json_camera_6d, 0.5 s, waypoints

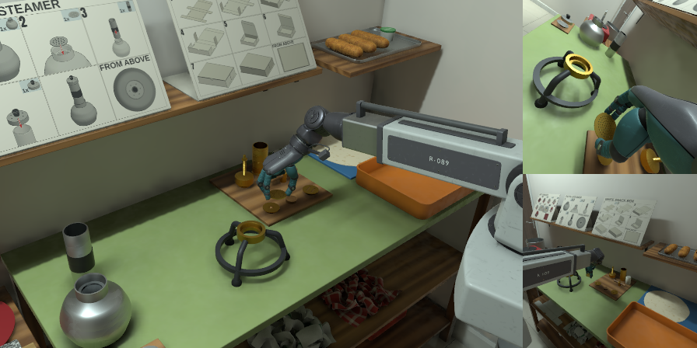R 42 51 1442, -4 85 52, -97 9 -23, 44, tips 15 16 122, 24 75 123, 6 74 123, -8 28 65, -17 31 57. Base. Camera 1709, 3 -85 -52
{"arm": {"position": [0.042, 0.051, 1.442], "rotation": [0.243, 0.512, -0.824, -0.969, 0.090, -0.229], "gripper": 0.044, "thumb": [0.015, 0.016, 0.122], "index": [0.024, 0.075, 0.123], "middle": [0.006, 0.074, 0.123], "ring": [-0.008, 0.028, 0.065], "little": [-0.017, 0.031, 0.057]}, "base": [0.000, 0.000, 0.000]}

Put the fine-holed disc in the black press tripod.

{"arm": {"position": [-0.009, 0.087, 1.338], "rotation": [0.401, 0.486, -0.777, -0.915, 0.169, -0.367], "gripper": 0.029, "thumb": [0.015, 0.027, 0.120], "index": [0.023, 0.068, 0.122], "middle": [0.006, 0.068, 0.122], "ring": [-0.008, 0.028, 0.065], "little": [-0.017, 0.031, 0.057]}, "base": [0.000, 0.000, 0.000]}
